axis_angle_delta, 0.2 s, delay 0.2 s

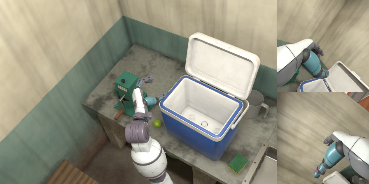R 527 56 932, 32 95 5, 95 -32 5, 119, tips 21 -14 152, 30 130 154, 6 130 155. L 421 745 548, 95 -17 -27, -24 -94 -24, 70, tips 22 -14 153, 30 -103 155, 6 -105 154. Camera -228 165 1677, 41 45 -79, 57 -81 -16

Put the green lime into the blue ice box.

right position: 0.0 0.0 0.0
left position: -0.8 2.2 -10.5; rotation: 0.13 0.84 -0.52 7.8; gripper: 7.3; thumb: 0.0 0.3 0.0; index: 0.0 -0.1 0.0; middle: 0.0 -0.1 0.0
